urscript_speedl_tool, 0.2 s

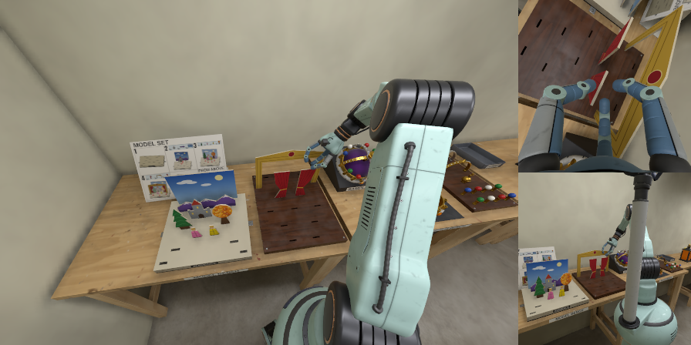R 223 487 552, -54 84 -6, -14 -2 99, 29, tips 0 -23 146, 19 11 147, -19 11 147. Base. Camera 700, 0 70 71, 100 0 0

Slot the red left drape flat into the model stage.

speedl(in_tool([-0.008, 0.001, 0.015, 0.00, 0.00, 0.00]), a=5)
rq_move(203)
set_thumb([0.000, 0.000, 0.000])
set_index([0.000, 0.000, 0.000])
set_middle([0.000, 0.000, 0.000])
set_base([0.000, 0.000, 0.00])
